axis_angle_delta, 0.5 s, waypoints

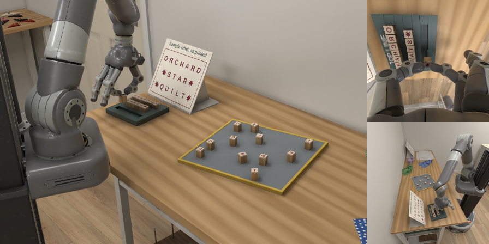R 291 422 79, -14 -7 -99, -90 -41 16, 11, tips 0 -19 158, 30 94 176, 0 15 160, -30 95 177. Base. Camera 45 -1201 748, 24 87 -44, 95 -30 -5

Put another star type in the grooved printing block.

position: -0.8 1.7 -0.8; rotation: 0.13 0.09 0.99 3.0; gripper: 0.0; thumb: 0.0 0.6 -0.3; index: 0.0 0.0 0.0; middle: 0.0 -0.8 -0.4; ring: 0.0 0.0 0.0
base: 0.0 0.0 0.0
